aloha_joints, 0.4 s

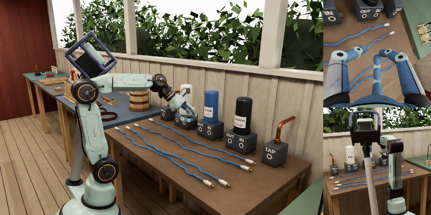R joints 10 -26 109 -31 51 139, 405 -164 205, 47 -51 -72, -71 -70 3, 19, tips 0 -36 146, 12 7 147, -2 1 143. Torso joints 24. Base. Camera -387 -959 607, 58 76 -29, 79 -61 -2
[0.173, -0.461, 1.907, -0.537, 0.888, 2.418, 0.13, 0.000, -0.036, 0.146, 0.012, 0.007, 0.147, -0.002, 0.001, 0.143, 0.024, 0.000, 0.000, 0.000]

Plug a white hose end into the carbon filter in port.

[0.390, -0.156, 1.728, -0.407, 0.809, 2.362, 0.13, 0.000, -0.036, 0.147, 0.012, 0.007, 0.147, -0.002, 0.001, 0.142, 0.024, 0.000, 0.000, 0.000]
